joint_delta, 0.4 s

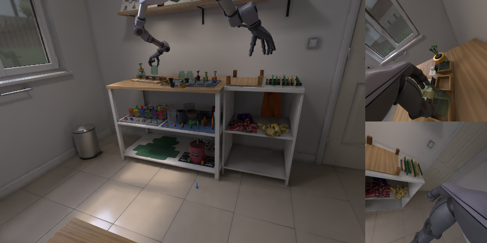R joints -42 67 107 27 -23 42, 354 -517 1130, 0 0 -100, 100 0 0, 96, tips 15 -12 123, 26 105 124, 5 106 125, -16 106 122, -40 102 103. L joints -19 36 79 14 -97 148, 140 617 1009, -8 8 -99, 86 -50 -11, 43, tips 14 -14 124, 23 -72 125, 5 -73 125, -12 -43 56, -28 -40 51. Torso joints 783. Base. Camera -526 -1335 1206, 40 83 -37, 89 -46 -6

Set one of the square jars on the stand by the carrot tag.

R499501500498501503500 L581554289615528533485t502476495i499512497m500513496r500500500l500500500 B500500500
